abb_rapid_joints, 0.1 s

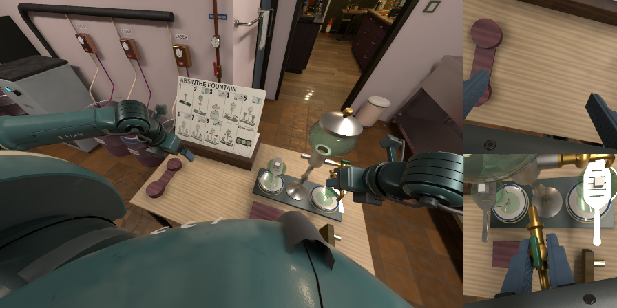R joints 74 60 -81 136 -122 75 66, 404 -164 273, 43 19 -88, 22 -97 -10, 17. L joints 24 86 -35 135 -116 72 51, 366 330 243, 34 0 -94, 0 -100 0, 110. Torso joints 497. Base. Head 20 49. Camera 103 27 643, 62 23 -75, 35 -94 0
T_ROB_R: MoveAbsJ [73.9,59.9,-81.0,135.7,-121.7,74.9,66.2], vmax, fine, tool0;
T_ROB_R: g_MoveTo 16.5;
T_ROB_L: MoveAbsJ [24.0,85.8,-35.0,135.1,-116.1,71.9,50.9], vmax, fine, tool0;
T_ROB_L: g_MoveTo 110.0;
Set_torso [497.4];
Set_base [0.0,0.0,0.0];
Set_head [20.4,48.7];

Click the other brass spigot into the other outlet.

T_ROB_R: MoveAbsJ [76.5,51.1,-82.9,134.6,-124.6,84.9,80.2], vmax, fine, tool0;
T_ROB_R: g_MoveTo 7.4;
T_ROB_L: MoveAbsJ [23.9,85.8,-35.1,135.1,-116.1,71.7,50.9], vmax, fine, tool0;
Set_base [0.0,0.1,0.0];
